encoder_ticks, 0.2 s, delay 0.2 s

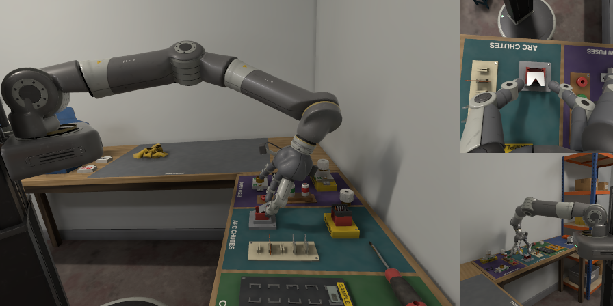R joints 15 80 -54 61 -92 -111 104, 511 -356 60, -33 34 -88, 68 73 3, 48, tips 0 -37 176, 30 125 157, 0 34 178, -30 124 157. Torso joints 824. Base. Camera 71 -812 414, 54 78 -30, 80 -59 -8
2216,2958,1433,2747,1007,780,3234,48,0,-37,176,30,125,157,0,34,178,-30,124,157,824,0,0,2048

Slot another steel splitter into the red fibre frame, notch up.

2214,2957,1432,2752,1006,783,3230,40,0,-32,176,30,125,156,0,30,178,-30,125,157,823,0,0,2048
